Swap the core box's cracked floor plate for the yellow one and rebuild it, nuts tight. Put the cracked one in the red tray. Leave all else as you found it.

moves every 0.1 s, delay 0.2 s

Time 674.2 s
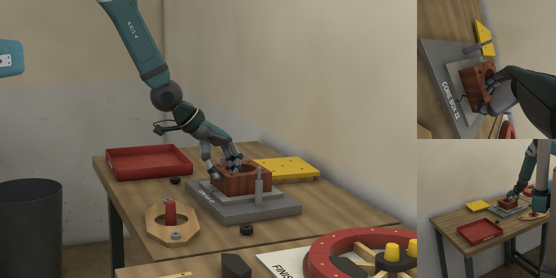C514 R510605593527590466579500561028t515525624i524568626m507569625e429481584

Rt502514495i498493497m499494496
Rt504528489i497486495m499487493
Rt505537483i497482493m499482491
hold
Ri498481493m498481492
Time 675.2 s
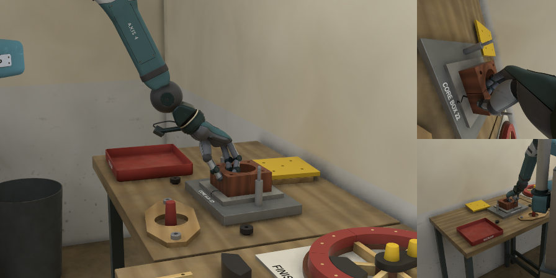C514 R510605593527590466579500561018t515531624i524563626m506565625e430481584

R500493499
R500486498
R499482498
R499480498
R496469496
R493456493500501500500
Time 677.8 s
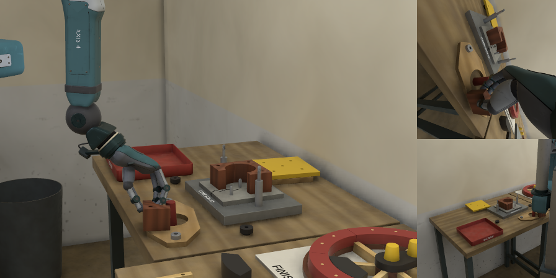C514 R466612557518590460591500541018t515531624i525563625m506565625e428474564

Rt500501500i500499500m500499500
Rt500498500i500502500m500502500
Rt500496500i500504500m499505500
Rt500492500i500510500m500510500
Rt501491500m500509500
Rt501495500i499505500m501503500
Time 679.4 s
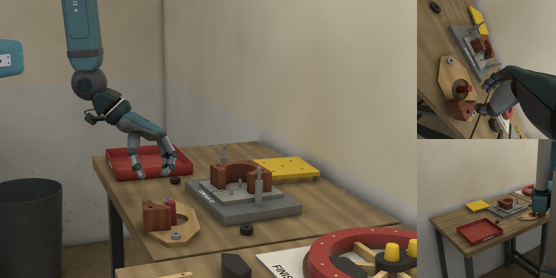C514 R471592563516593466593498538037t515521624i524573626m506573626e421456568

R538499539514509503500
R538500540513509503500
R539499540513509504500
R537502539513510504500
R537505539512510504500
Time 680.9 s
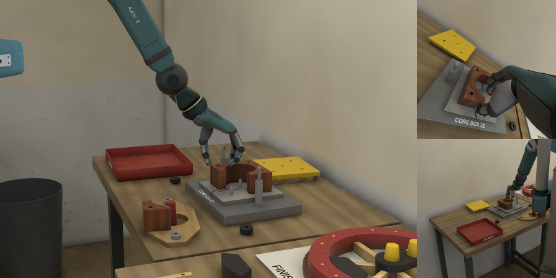C514 R507598600500600506600500507038t515520624i524574626m506574626e428474584

R500513500
hold
hold
Rt500512500i500487500m500488500
hold
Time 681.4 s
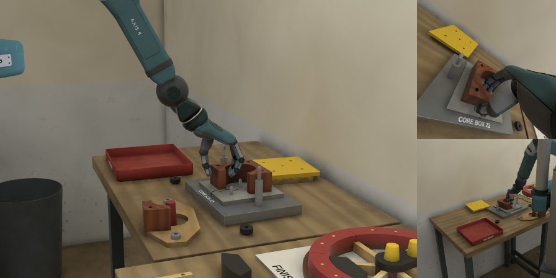C514 R507605600500600506600500507038t515520624i524574626m506574626e429480584

Rt500512500i500486500m500487500
Rt500501499i499496499m500499499
Rt501514495i498491496m500496496
Rt503528488i497485493m499490493
Rt504536484i497480492m499485493
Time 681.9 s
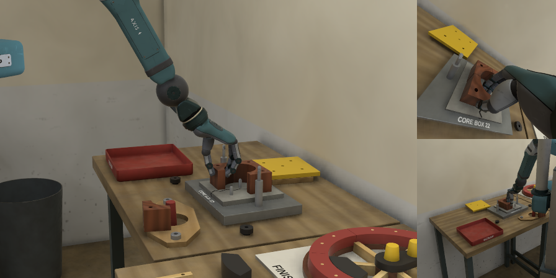C514 R507605600500600506600500507021t515528625i524565627m507563626e429480584

Rt504533485
Rt504531487
Rt503524491i499484495m499489496
Rt503523492i499485495
Rt503524491
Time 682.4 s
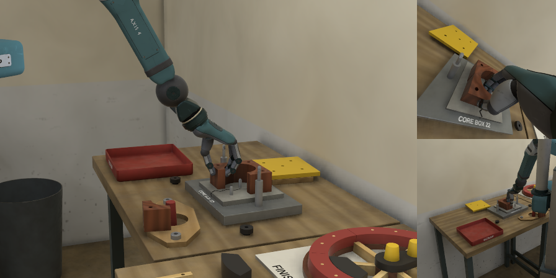C514 R507605600500600506600500507018t515531623i523564625m507563624e429480584

hold
R499496500
R499490500
R499485501
R500482501
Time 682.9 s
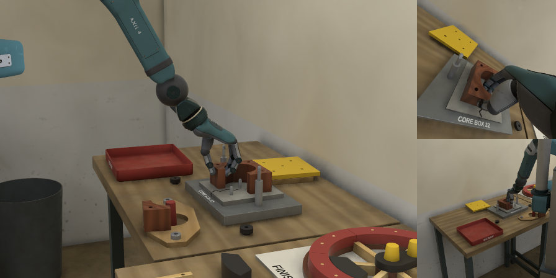C514 R507604600500600506600500507018t515530624i524564626m506563625e429480584

R498475499
R495462497
R488455491500501500500
R478459483500503500500t504527489i498483494m499487495
R468471475500504501500t504531487i497481493m499486494
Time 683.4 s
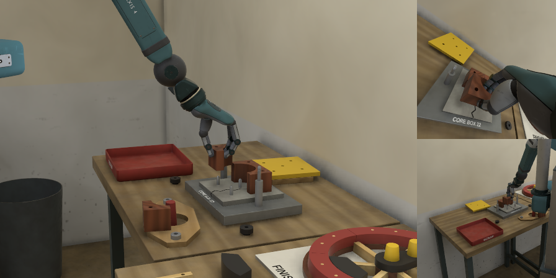C514 R506591599500600506600499507018t515530624i524564626m506563625e426469584

R463484470500505501500t505534484i497479492m499484492
R460494468500505501500
R458499467500506500500m499484493
R458501467500506500500
R458503467500507501500
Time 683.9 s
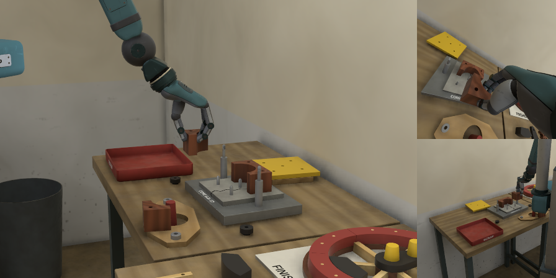C514 R488580586501600506600499499018t515531624i524564625m507563624e418451578

R461511468500507501500
R465522471500506500500
R473535478500505500500
R483544486500503501500
R492550492500502501500t505531486i497481493m499485493
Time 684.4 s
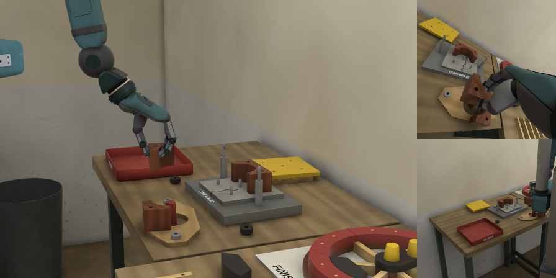C514 R468586571502600506599499487018t515531624i524564625m507563625e415448570

R497552496t504525490i497484494m499488495
R499543498t504529488i497482494m499487494
R500526499t505532486i497481493m498485494
R500511500t505534484i497480492m498484493
Rt505531487i497481493m499486494
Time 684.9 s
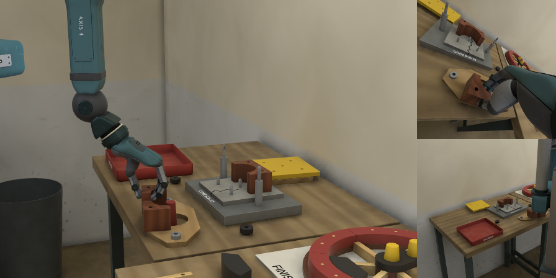C514 R465610568501600506599500484018t515530624i524564626m507563625e426468566

Rt504525491i498485495m500489496
Rt503524491m500490496
hold
Rt502513496i499492498m499495498
Rt500501500i499500500m500499500
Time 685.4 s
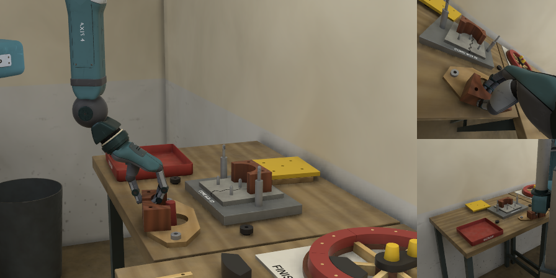C514 R465612568501600506599500484018t515530624i524564626m507563625e427471566

Rt500498500i500502500m500502500
Rt500497500i500504500m500504500
Rt500492500i500508500m500509500
Rt500492500m500508500
Rt500495500m500505500
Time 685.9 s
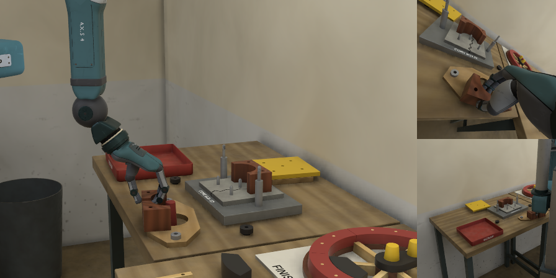C514 R465611568501600506599500484025t515527624i524567626m507566625e427471566

Ri500501499
R499495500
R499484500
R503470501499499500500
R507456504499497500500
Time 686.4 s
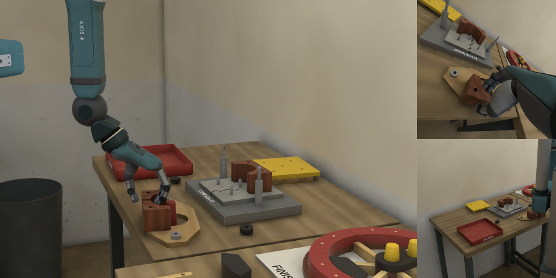C514 R465610568501600506599500484037t515521624i524572625m507573625e427471566

R517455512498494500500i500501500m500501500
R529464521496489500500
R541478528494485499500
R546490532493484499500
R548497533493484499500
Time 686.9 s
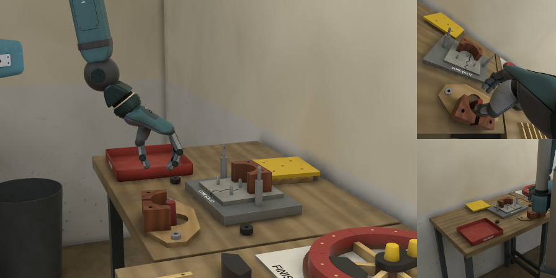C514 R474591573501600501600499496037t515521624i524573625m507573625e420455570

R548499534493484499500
R548500534493485498500
R547500534493485497500
R547500534493486497500
R547500533493486498500
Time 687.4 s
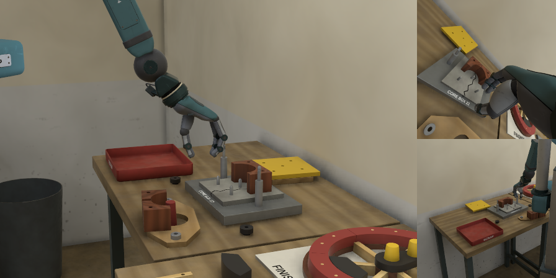C514 R499590589504599489597499524038t515521624i524573625m507574625e423461579

R547502533493486498500
R546505532493487497500
R538513527495490497500
R525525518497493498500
R512526509
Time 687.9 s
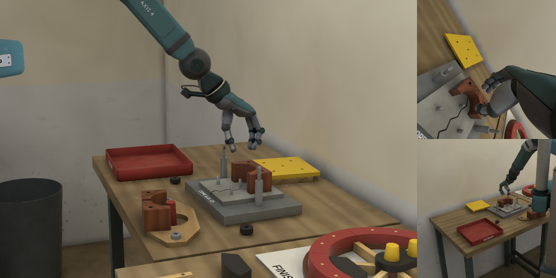C514 R523591605511597479588500548038t515521624i524573625m507574625e428478587

R503515503500499499500
R500504501
hold
R500500500500500499500
hold
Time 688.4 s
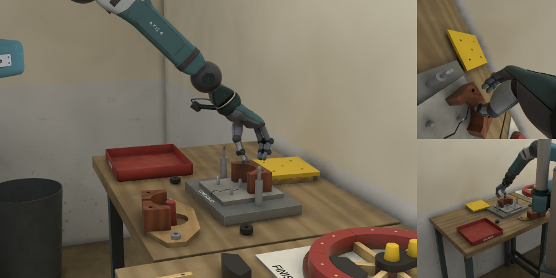C514 R528599609513596477586500551038t515521624i524573625m507574625e430492589

hold
R500512499
R500523499t500505500i500495500m500494500
R500520499t500511500i500489500m500488500
Rt500511500i500489500m500488500
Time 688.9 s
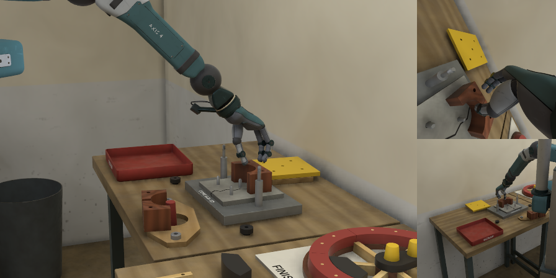C514 R528602609514596477586500551037t515521624i524573625m507574625e430493589

Rt500510500i500489500m500489500
Rt500497500i500501500m500497500
Rt501512496i499493498m499494497
Rt503526490i497486495m499489494
Rt505537483i497480493m499484491
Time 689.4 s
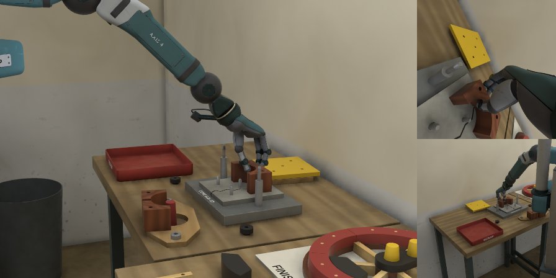C514 R528605609514596477586500551021t515528625i524566626m507562626e431498589

hold
Rt504535484i497479492m499483492
hold
hold
hold
R499494500
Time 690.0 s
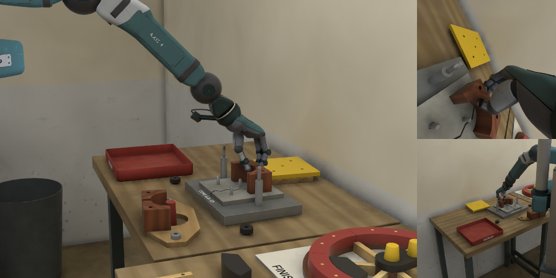C514 R528605609514596477586500551017t515531624i524564625m508561625e431498589

R499487501
R500482501
R499480500
R497469497
R493457493500501500500
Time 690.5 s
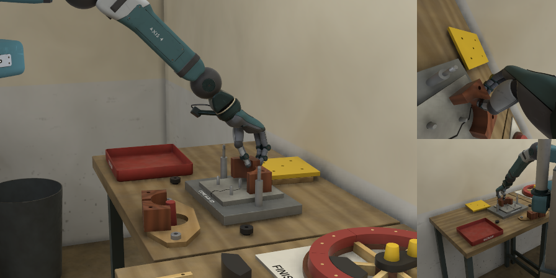C514 R528601609514596477586500551016t515531624i523564625m508561625e430494589

R485455485500502500500
R476463476500503501500
R469477468500504501500
R465489464500505501500
R463497462500506501500
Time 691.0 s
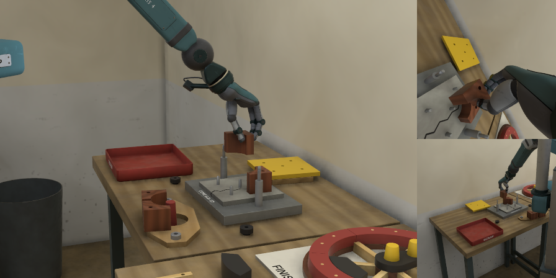C514 R522583603514596477587499549016t515531624i523564625m509561625e427473587

R463499461500506501500
R463502461500506500500
R464506462500506500500
R467516465500506501500
R471527470500505501500t505535484i498481493m497482491
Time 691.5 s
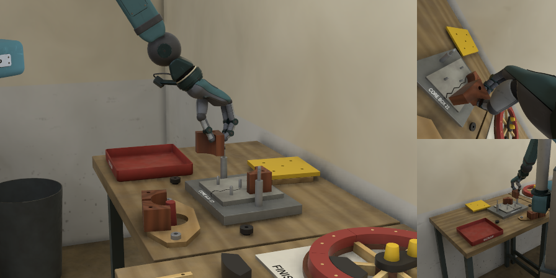C514 R504580585511596476591499540016t515531624i523564625m509561625e421457578

R480540478500504501500
R489548487
R496552494
R498550498
R499535500
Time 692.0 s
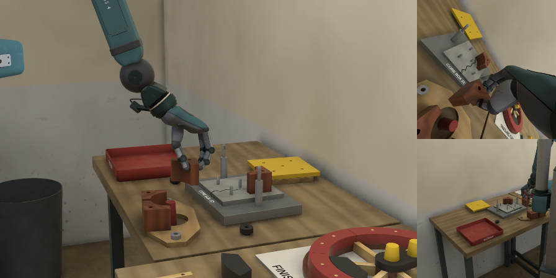C514 R491596572509596475594500533016t515530624i525563625m510561625e425464572

R499518500
R500505500
R500501500
hold
R500500500500500500500
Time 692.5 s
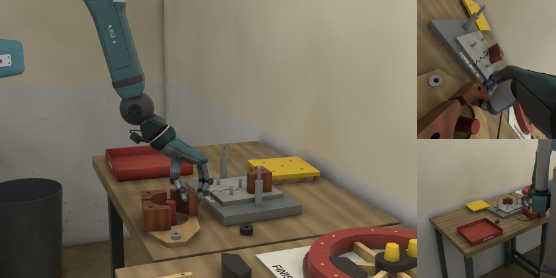C514 R491611571509596475594500533016t515530624i525563625m510561625e429477572

Rt504528489i497487495m496485493
Rt501510497i499495498m498495498
Rt500499500i500501500m500501500
Rt500497500i500503500m502503500
Rt500496500i500505500m502505500
Rt500491500i500510500m500512500
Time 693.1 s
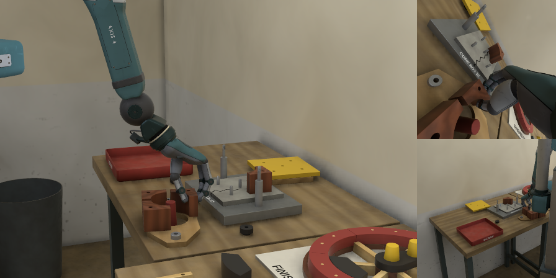C514 R491611571509596475594500533020t515528624i525565625m509562625e429477572

Rt500493500i499506500m498510500
Rt500496500m497506500
Rm497501500
Rm498499500
R500498500
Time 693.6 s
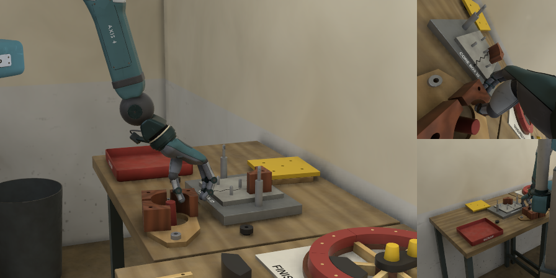C514 R491611571509596475594500533037t515521624i524573625m508573625e429477572

R500489500
R501477501
R504462503501500500500
R510454507502501500500t500499500i500501500m500501500
R522459515504502501500
